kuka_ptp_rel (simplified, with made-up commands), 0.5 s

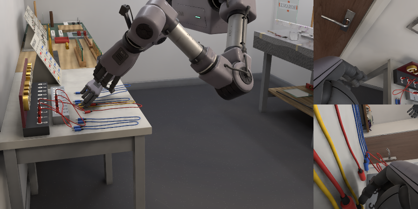R joints -20 46 90 124 -34 -141, 408 -402 13, 74 -1 -68, 24 94 25, 8, tips 11 31 123, 22 65 126, 5 43 74, -11 40 66, -27 37 59. L joints 29 38 112 84 -100 69, 498 249 368, -33 -83 -46, -84 3 55, 96, tips 15 12 123, 26 -105 124, 5 -106 125, -16 -106 122, -40 -102 103. Torso joints 586. Base. Camera 904 1316 648, -43 -84 -34, -89 46 0

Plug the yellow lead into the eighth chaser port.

R: PTP_REL {A1 -0.04, A2 0.04, A3 0.03, A4 0.05, A5 0.02, A6 -0.01}
R: GRIP(1.6)
R: SET_thumb({thumb_x -0.3, thumb_y 6.0, thumb_z -0.2})
R: SET_index({index_x -1.0, index_y -7.5, index_z 0.2})
